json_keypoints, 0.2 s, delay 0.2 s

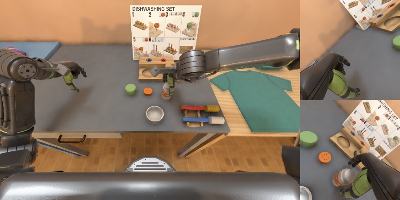R 450 -86 920, -1 0 -100, 99 15 -1, 72, tips 15 3 124, 23 90 126, 6 90 125, -10 40 66, -22 39 60. L 451 316 948, 10 -1 -99, -99 10 -11, 48, tips 15 -4 124, 15 -90 126, 6 -44 74, -10 -40 66, -21 -39 60. Base. Head 0 54. Camera 95 1 1308, 58 0 -81, 0 -100 0
{"right": {"points": [451.3, -86.0, 1039.8, 405.1, -93.4, 920.2, 495.7, -79.5, 919.4], "thumb": [15.1, 3.3, 124.2], "index": [23.5, 90.0, 125.6], "middle": [6.4, 90.0, 125.2], "ring": [-9.6, 40.1, 65.7], "little": [-21.7, 38.9, 59.6]}, "left": {"points": [438.5, 317.4, 1067.2, 417.5, 319.1, 944.3, 484.6, 312.3, 951.5], "thumb": [14.8, -3.9, 124.1], "index": [15.4, -89.7, 125.7], "middle": [6.4, -43.8, 73.8], "ring": [-9.9, -40.0, 66.0], "little": [-21.1, -38.7, 60.0]}, "base": [0.0, 0.0, 0.000], "head": [-0.001, 0.951]}

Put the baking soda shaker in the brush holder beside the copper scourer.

{"right": {"points": [450.8, -86.5, 1018.3, 404.8, -93.9, 898.6, 495.2, -80.0, 897.9], "thumb": [15.3, 3.6, 124.2], "index": [23.4, 90.2, 124.8], "middle": [6.3, 90.1, 125.3], "ring": [-9.6, 40.1, 65.8], "little": [-21.5, 38.9, 59.7]}, "left": {"points": [438.5, 317.4, 1067.2, 417.6, 319.1, 944.3, 484.6, 312.3, 951.5], "thumb": [15.0, -3.6, 124.1], "index": [15.4, -89.9, 125.8], "middle": [6.4, -43.8, 73.2], "ring": [-10.0, -40.0, 65.9], "little": [-20.8, -38.7, 60.0]}, "base": [0.2, -0.1, 0.000], "head": [0.001, 0.950]}
